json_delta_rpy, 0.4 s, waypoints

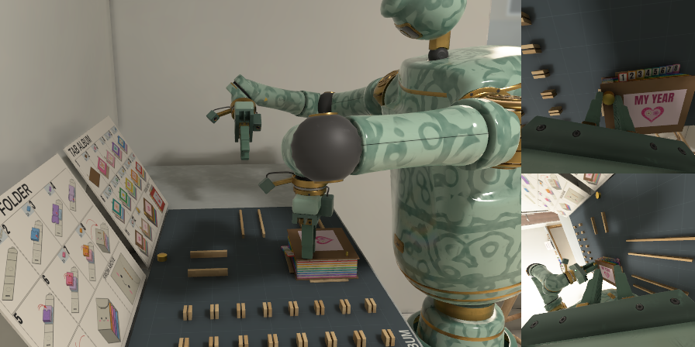R 475 -258 978, 0 77 -64, 1 -64 -77, 22. L 363 64 851, -1 -1 -100, -32 -95 1, 20. Base. Camera 522 999 1266, -7 -96 -26, -100 7 0

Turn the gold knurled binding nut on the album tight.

{"right": {"position": {"x": -0.1, "y": -1.1, "z": -1.0}}, "left": {"position": {"x": 0.7, "y": -1.0, "z": 0.0}, "rotation": {"roll": -0.2, "pitch": -0.9, "yaw": -55.2}, "grip": 0.15}, "base": {"forward": 0.0, "left": -0.1, "turn_left": 0.0}}
